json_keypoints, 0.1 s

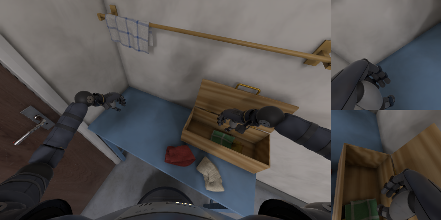R 445 -291 178, -3 -2 -100, 88 48 -3, 23, tips 15 28 124, 21 66 125, 4 66 126, -13 65 122, -28 68 109. L 599 264 143, 8 -14 -99, -88 45 -14, 25, tips 15 -27 124, 21 -67 125, 4 -66 125, -13 -67 121, -27 -69 109. Base. Head 0 52. Camera 125 0 721, 61 0 -79, 0 -100 0
{"right": {"points": [447.9, -288.1, 297.8, 425.8, -301.0, 178.6, 463.5, -280.6, 177.2], "thumb": [15.3, 28.0, 124.0], "index": [20.7, 65.7, 125.2], "middle": [4.2, 65.9, 125.7], "ring": [-12.6, 65.4, 121.9], "little": [-27.7, 67.8, 109.1]}, "left": {"points": [589.2, 280.6, 261.5, 579.6, 273.7, 140.0, 618.9, 253.8, 146.2], "thumb": [14.7, -26.9, 124.1], "index": [20.6, -66.6, 125.4], "middle": [4.0, -66.2, 125.1], "ring": [-12.7, -66.9, 121.5], "little": [-27.4, -69.1, 109.0]}, "base": [0.0, 0.0, 0.000], "head": [0.000, 0.909]}

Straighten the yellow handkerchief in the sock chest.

{"right": {"points": [442.3, -303.4, 298.7, 420.1, -312.6, 179.2, 459.7, -296.7, 178.3], "thumb": [15.3, 27.2, 124.1], "index": [20.7, 65.0, 125.3], "middle": [4.2, 65.9, 124.9], "ring": [-12.6, 65.2, 121.9], "little": [-27.9, 67.8, 109.1]}, "left": {"points": [589.1, 280.6, 261.5, 579.5, 273.9, 140.1, 618.9, 253.8, 146.3], "thumb": [14.8, -27.2, 124.3], "index": [20.8, -67.2, 125.0], "middle": [4.0, -66.2, 125.3], "ring": [-12.7, -66.1, 122.0], "little": [-27.4, -69.2, 109.0]}}
